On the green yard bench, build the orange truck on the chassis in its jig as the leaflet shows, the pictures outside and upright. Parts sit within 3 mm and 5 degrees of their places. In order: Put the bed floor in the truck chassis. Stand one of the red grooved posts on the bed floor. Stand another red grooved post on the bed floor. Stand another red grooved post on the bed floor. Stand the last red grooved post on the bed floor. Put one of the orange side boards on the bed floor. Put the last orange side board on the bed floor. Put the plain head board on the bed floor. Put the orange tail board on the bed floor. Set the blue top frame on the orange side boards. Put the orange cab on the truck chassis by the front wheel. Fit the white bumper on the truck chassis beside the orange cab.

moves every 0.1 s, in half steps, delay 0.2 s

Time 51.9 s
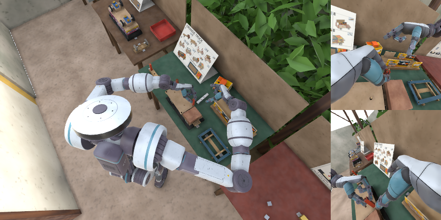C564 R550836439428565524532500595079t521490653i522625654m508554593e568807287 L518858437541566437419494442001t521458653i524428654m509445579e360828459

L501510502
L500508500
L499510498
L500508500
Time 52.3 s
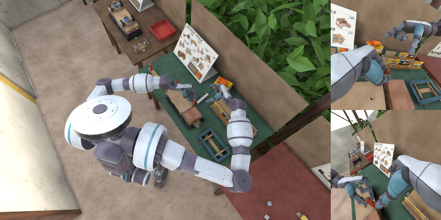C564 R550836439428565524532500595079t521490653i522625654m508554593e568807287 L518860438541566437419494442001t521458653i524428654m509445579e360829458

L500506500
L500504500
hold
hold
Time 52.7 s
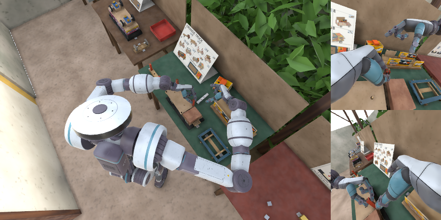C564 R550836439428565524532500595079t521490653i522625654m508554593e568807287 L518862438541566437419494442001t521458653i524428654m509445579e360830458

hold
L498506501
L498510501500498500500t502489497i502511497
L498510501t501496499i501504499
Lt500501500i500500499
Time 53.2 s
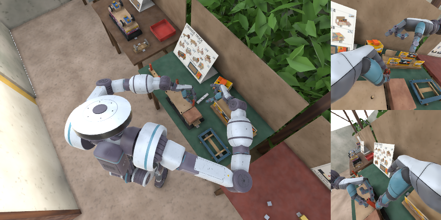C564 R550836439428565524532500595079t521490653i522625654m508554593e568807287 L517863438541566437419494441002t521458653i524428655m509445579e359830457

L500500500i500500499
Lt500501500i500499500
Li500499500
Lt500503500i499497500
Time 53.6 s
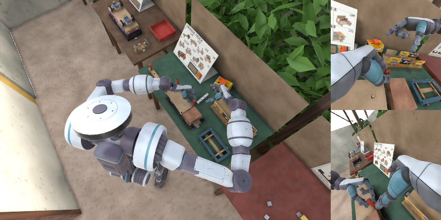C564 R550836439428565524532500595079t521490653i522625654m508554593e568807287 L517863438541566437419494441005t521460653i524426654m509445579e359830457

Lt500506500i498493500m500501503
Li499494500m500500505
Lt500503500m500503507
L499498503i500498500m500501508
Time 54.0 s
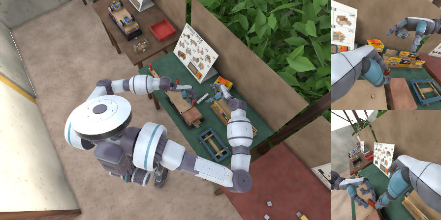C564 R550836439428565524532500595079t521490653i522625654m508554593e568807287 L517863438541566437419494441012t521465653i523420654m509445582e359830457

L494484508t500503500i499496500m500499505
L487466519m500498504
L484452527m500500503
L484450527m500500503e484466522
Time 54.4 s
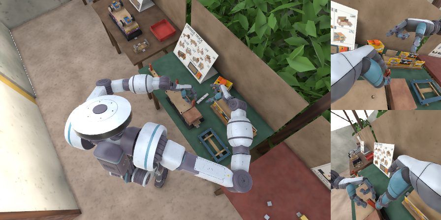C564 R550836439428564524532500595079t521490653i522625654m508554593e568807287 L516859440542566437419494441017t521468653i523415654m509446590e358829458

L489468516m500500503
hold
hold
hold
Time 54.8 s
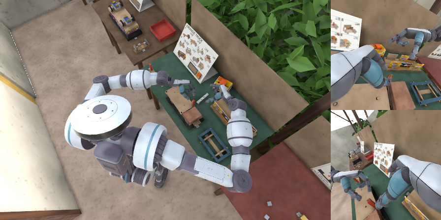C564 R550836439428565524532500595079t521490653i522625654m508554593e568807287 L514853443542566437419494441018t521469653i522415654m509446593e356824461

L487490511500498500500t501503500i500498500
L467484526500492500500
L443488543502478499500
L425500553500464500500
L414508558499452498500
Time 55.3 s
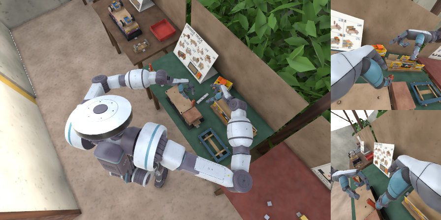C564 R550836439428564524532500595079t521490653i522625654m508554593e568807287 L508851448546566441424495435021t522471653i523413655m509446593e349824460

L410512560501446497500
L409518560502442499500e418558431
L409518560503440501500e431556428
L411518562503440501500e445558426
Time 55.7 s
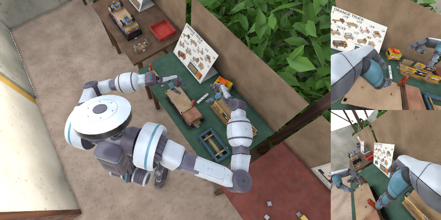C564 R549836439428565524532500595079t521490653i522625654m508554593e568808287 L492853460563566459448496414022t522471653i523413655m509446593e329834449

L413520561502438499500e460558425
L413520561502438499500e472554429
L412520559503438501500e485550436
L413522561503436501500e496546444
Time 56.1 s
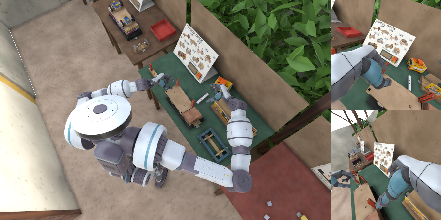C564 R550836439428564524532500595079t521490653i522625654m508554593e568807287 L474856474574566490489497401022t522471653i523413655m509446593e319845434

L416522564503436501500e507542451
L421526565503442501500e514536459
L428530562501448502500e517530469
L450534551501464502500e514522480
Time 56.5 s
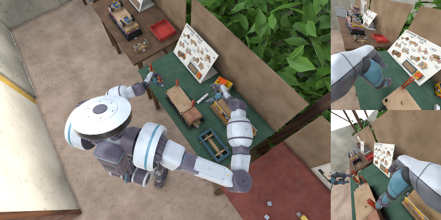C564 R549836439428564524532500595079t521490653i522625654m508554593e568807287 L456860489571566524532499405022t522472653i523413655m509446593e318853424

L474530536501480502500e511512490
L491520518
L498506507501496502500
L500502500
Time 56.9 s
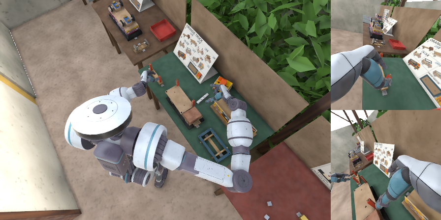C564 R550836439428565524532500595079t521490653i522625654m508554593e568807287 L446866499564567539552500415022t522472653i523413655m509446593e320855421

hold
hold
hold
L505508503
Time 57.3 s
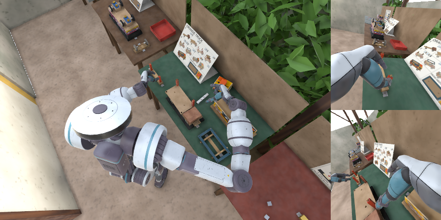C564 R550836439428565524532500595079t521490653i522625654m508554593e568807287 L446866499563567539553500415022t522472653i523413655m509446593e320856421

L510518505t500499500i500501500
L515524506t500496500i500504500
L517526507500498500500
L517526507t499497500i500504500
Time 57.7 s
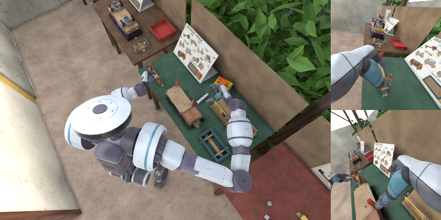C564 R550836439428565524532500595079t521490653i522625654m508554593e568807287 L448869500563567539553500415020t522470653i523414655m509446593e322857420

L515526508t500501500i500501500e515506499
L511524507t500497499i500504499m500500498e509504501
L508518506t500501500i500501500m499500500e508504499
L505512503i500499500e506504498
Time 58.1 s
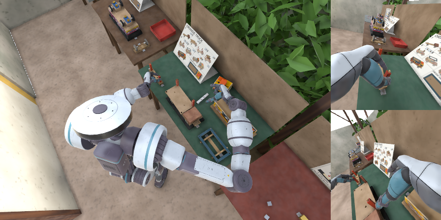C564 R550836439428565524532500595079t521490653i522625654m508554593e568807287 L451874502562567540553500415015t521468653i523418654m509446593e325858420

Lt500496499i500504499m500500499e502500499
Lt501488498i502511497m500501496
L500500500t500501501i500498501m500500501
Lt499502502i499497502m500500502
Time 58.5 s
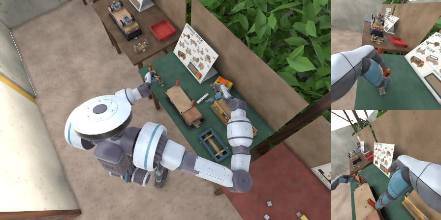C564 R550836439428565524531500595079t521490653i522625654m508554593e568807287 L451876502563567540553500416005t522461651i524425653m508446590e326859420

Lt499501502i499499502m500499502
Lt500496500i500504500
Lt500493500i501506500
Lt500494500i501506500
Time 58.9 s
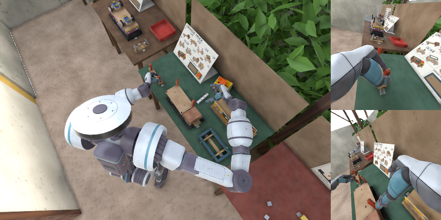C564 R550836439428565524532500595079t521490653i522625654m508554593e568807287 L451876502563567540553500416007t521462653i523423655m508446593e326859420

Lt500495500i501505500
Lt500497499i500503499
Lt501491497i501509497m500500497
Lt501485495i502515495m500501496
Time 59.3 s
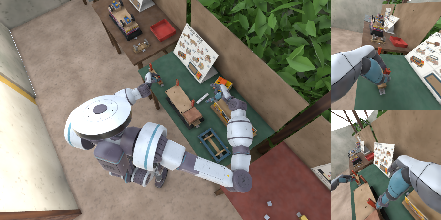C564 R550836439428565524532500595079t521490653i522625654m508554593e568807287 L451876502563567540553500416003t521459654i524426655m508446593e326859420

Lt502484494i503516494m500500496
Lt502484495i503517494m500500496
L500498500m500500496
L500488500m500500496
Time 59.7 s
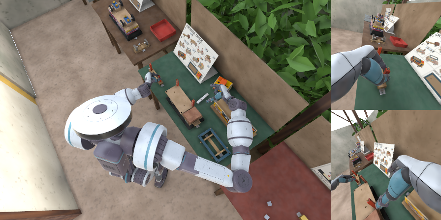C564 R550836439428565524532500595079t521490653i522625654m508554593e568807287 L451876502563567540553500416001t521458653i524427655m508446587e326859420

L500476500m500500496
L500468500
L500470500m500500496e500492513
L501482502
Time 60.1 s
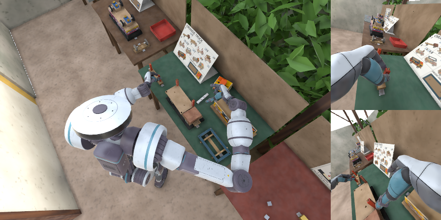C564 R550836439428565524531500595079t521490653i522625654m508554593e568807287 L452871502563567540554500416001t520458653i524427655m509446582e327858421

hold
L500500500t503484495m500499498
hold
hold
hold
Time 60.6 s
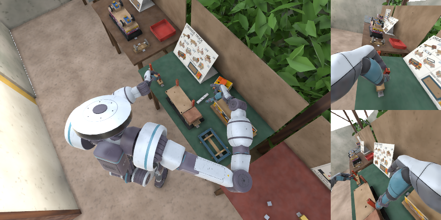C564 R550836439428565524532500595079t521490653i522625654m508554593e568807287 L452869502562567540553500416001t520458653i524427655m509444579e327857422

L503488495500504500500
L505478490500512500500
L508472485500524500500
L510476480500534500500
L511478475499542498500e441452526
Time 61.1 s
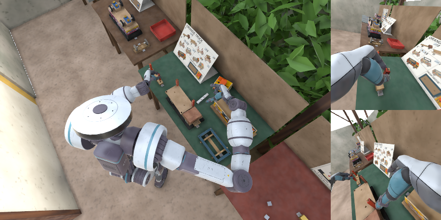C564 R550836439428565524531500595079t521490653i522625654m508554593e568807287 L453866500566567534546500411001t520458653i524427655m509444579e324855424

L511480471497548499500t504484495
L513480470498552501500
L516482471498552501500
L516484471497552499500
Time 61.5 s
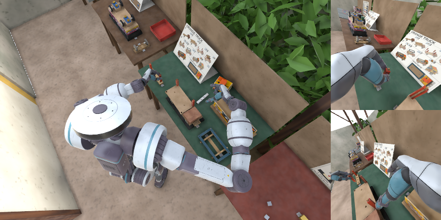C564 R549836439428565524531500595079t521490653i522625654m508554593e568807287 L456862493573568511516499401001t521458653i524427655m509444579e312845429

L516486471497550499500e460424543
L514486474499548498500e469422546
L513486477499546498500e478426548
L512492479497540499500
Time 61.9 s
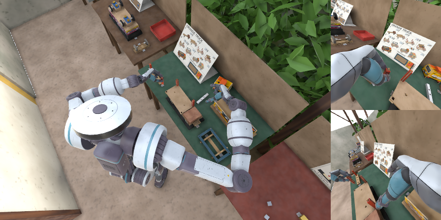C564 R550836439428565524531500595079t521490653i522625654m508554593e568807287 L460858485571568482477498403001t521458653i524427655m509444579e305831438

L511490482497536499500
L511490484497532499500
L511492484497530499500
L512496485498528501500
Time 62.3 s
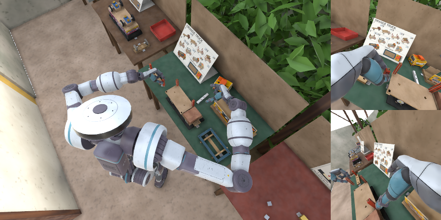C564 R550836439428565524531500595079t521490653i522625654m508554593e568807287 L462857481566567466456497410001t521458653i524427655m509444579e304819446

L512496485498528501500
L511496484498528501500
L513496481500528500500
L514498480500528500500
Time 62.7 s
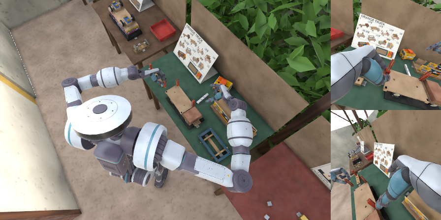C564 R550836439428565524531500595079t521490653i522625654m508554593e568807287 L464856477558566452439496421001t521458653i524427655m509444579e306811453

L514502478498528501500
L511508482498522501500t504484495i502515495
L509512489500514500500
L504510494
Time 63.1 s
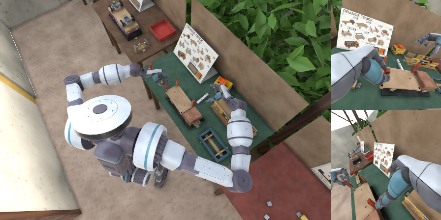C564 R550836439428565524532500595079t521490653i522625654m508554593e568807287 L466856472548566442425496434001t521458653i524427655m509444579e311810456

hold
hold
hold
L500502500
L497504499499502498500
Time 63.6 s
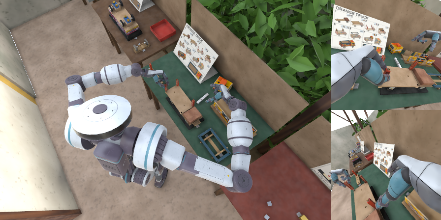C564 R549836439428565524531500595079t521490653i522625654m508554593e568807287 L466857471546566441423496436001t521458653i524427655m509444578e313811456

L497506497501504496500
L495508497
L497508499501502497500
L500508500
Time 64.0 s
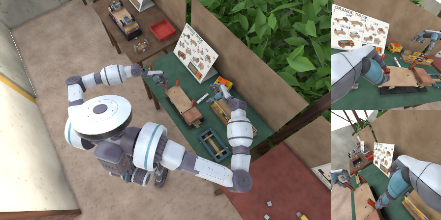C564 R550836439428565524532500595079t521490653i522625654m508554593e568807287 L466859471546565440422497437001t521458653i524427655m509444578e312813455

L502510499
L500510500
L500510500
L500508500
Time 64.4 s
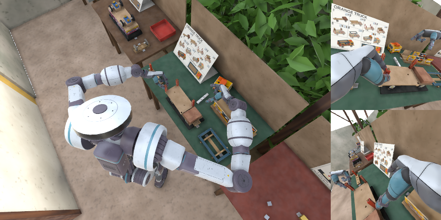C564 R550836439428565524532500595079t521490653i522625654m508554593e568807287 L466860471546565440422498438001t521458653i524427655m509444578e312814454

L500506500
hold
hold
hold
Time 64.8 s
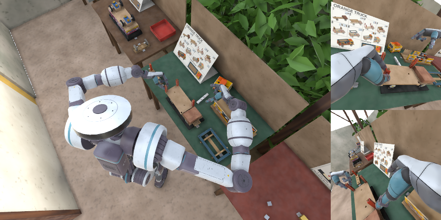C564 R550836439428565524532500595079t521490653i522625654m508554593e568807287 L466862471546565440422498438001t521458653i524427655m509444578e312815454

L500504500
L500510500t504488497i502512496e503500501
Lt501496499i500504499e503500501
L501502502t500501500i500499500
L500500500500502500500
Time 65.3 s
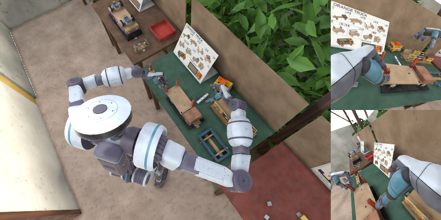C564 R550836439428565524532500595079t521490653i522625654m508554593e568807287 L466863471546565440422498438002t521458653i524427655m509444578e313815454

Li500499500
Lt500501500
Lt500503500i499497500
Lt500507500i499493500m500501503
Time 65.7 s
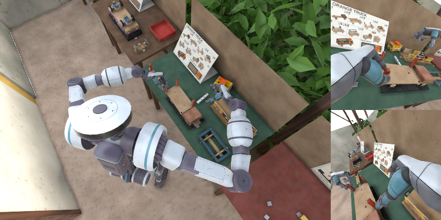C564 R550836439428565524532500595079t521490653i522625654m508554593e568807287 L466863471546565439421498438005t521460653i524425655m509444578e313815454

Lm500500505
Lt500503500m500503507
Lm500501508
Lm500499505
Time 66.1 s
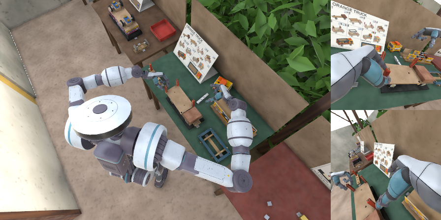C564 R550836439428565524532500595079t521490653i522625654m508554593e568807287 L466863471546565439421498438014t521466653i523418655m509446584e313815454

L499498503t501501500i500499500m500499505
L493484511t500503500i499497499
L487466519t500503500m500500503
L483454525i500498500m500500502
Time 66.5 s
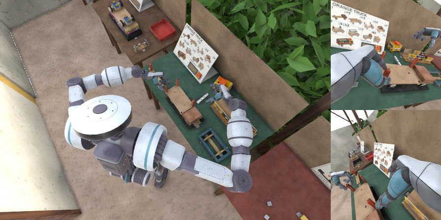C564 R550836439428565524532500595079t521490653i522625654m508554593e568807287 L465862471546565439421498438015t521467653i523417655m509446591e313815454

L480454523
L486470515e491482503
Le497488503
hold
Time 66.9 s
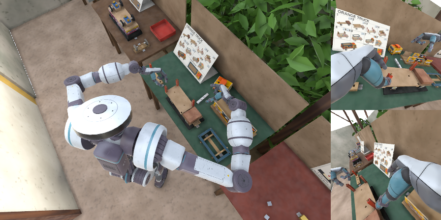C564 R549836439428565524532500595079t521490653i522625654m508554593e568807287 L462853476546565439421498438018t521469653i523415655m509446593e310811455

hold
hold
L501490504497496505500t500502500i499499500
L502480506496490512500i499498500
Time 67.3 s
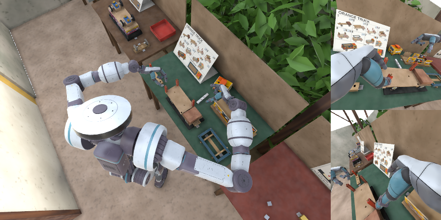C564 R550836439428565524532500595079t521490653i522625654m508554593e568807287 L462853476546565439421498438018t521469653i523415655m509446593e310810455

L504480511497484516500
L503490516499480517500i500499500
L499496528501474516500
L496498537503470516500
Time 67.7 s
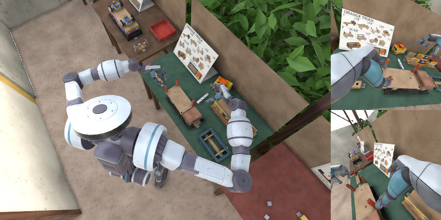C564 R550836439428565524531500595079t521490653i522625654m508554593e568807287 L462851479545568443429489430021t521471653i522413655m509446593e310803458

L491504543503464514500
L488506551504460511500
L479510558503456508500
L473514564504452507500e490514489
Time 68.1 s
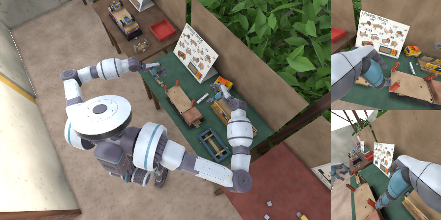C564 R550836439428565524531500595079t521490653i522625654m508554593e568807287 L461851489551574457450484415021t521471653i522413655m509446593e310800459

L463518572506446504500e488524483
L456520576508442499500e487536479
L446526577509442497500
L437528576509442495500
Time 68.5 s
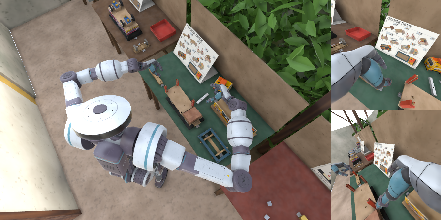C564 R550836439428565524532500595079t521490653i522625654m508554593e568807287 L454854505561577481486487402021t521471653i522413655m509446593e307804456

L429526572510442492500e486550465
L423534566512442492500e487550462
L422536558514446491500e489550461
L427536548513452489500e492548465
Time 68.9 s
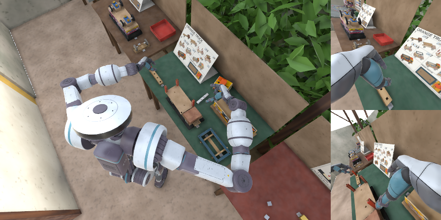C564 R550836439428565524532500595079t521490653i522625654m508554593e568807287 L440860521566574513526494404021t521471653i522413655m509446593e304814449

L442536534512464492500e495540472
L459532522509476495500
L479518511504486499500
L492508503502494499500
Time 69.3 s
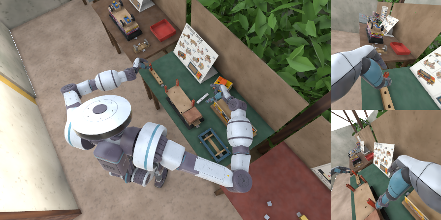C564 R549836439428565524532500595079t521490653i522625654m508554593e568807287 L427866530564568536549499413021t521471653i522413655m509446593e302822443

hold
hold
L503508503
L509516508500498500500t500499500i500502500
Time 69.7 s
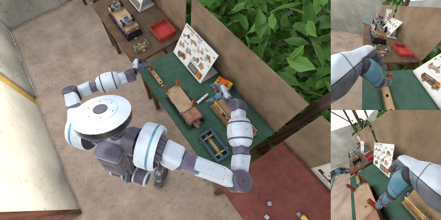C564 R550836439428565524532500595079t521490653i522625654m508554593e568807287 L426867530564567538552500414021t521471653i522413655m509446593e302823442

L511524509t500495500i500505500
L512526511500496500500t501496499i501504499
L512528511t501500500i500501500
L513526508t500499500i500501500e518510504
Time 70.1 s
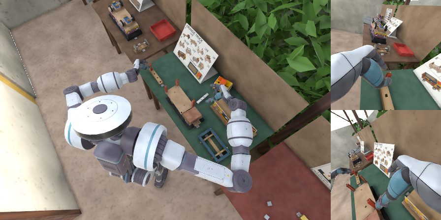C564 R550836439428565524532500595079t521490653i522625654m508554593e568807287 L428871532563567539553500415015t521467653i523417655m509446593e305826443

L509522508t500496499i500505499m500500499
L508516506t500501500i500501500m500499500
L505510503t500501500
Lt500496499i500504499m500500499
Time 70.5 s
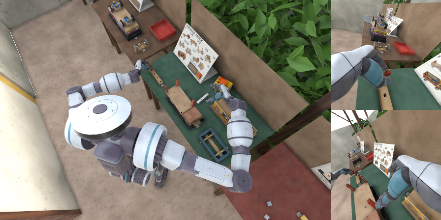C564 R550836439428565524531500595079t521490653i522625654m508554593e568807287 L431876534563567540553500415012t522465652i523419654m509446592e309828443

L500500500t500501501i500500501m500500501
Lt500498501i500501501m500500501
Lt499498501i500503501
Lt500496500i501507500
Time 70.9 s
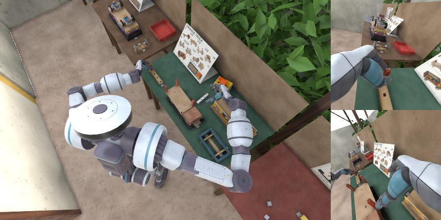C564 R550836439428565524531500595079t521490653i522625654m508554593e568807287 L431876534563567540553500415013t521466653i523419655m509446593e309828443

Lt500495500i501507500
Lt500496500i501507500
Lt500496500i501507500
Li500505498
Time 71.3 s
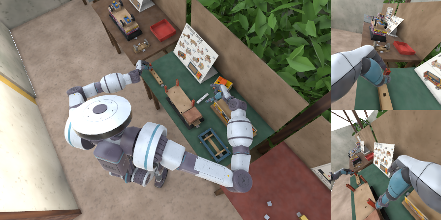C564 R550836439428565524532500595079t521490653i522625654m508554593e568807287 L431876534563567540553500415004t521461653i524427656m509445593e309828443

Lt501491497i502510496m500500497
Lt502484495i503514494m500501496
Lt502483494i503516494m500501496
Lm500500496
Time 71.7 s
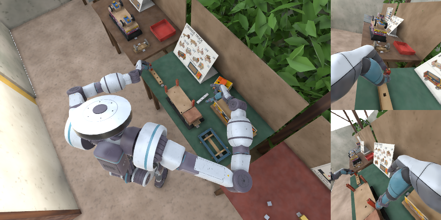C564 R550836439428565524532500595079t521490653i522625654m508554593e568807287 L431876534563567540553500415002t522460653i525429655m509446590e309828443

Lm500500496
L500498500m500500496
L500488500t502485496m500500496
L500476500
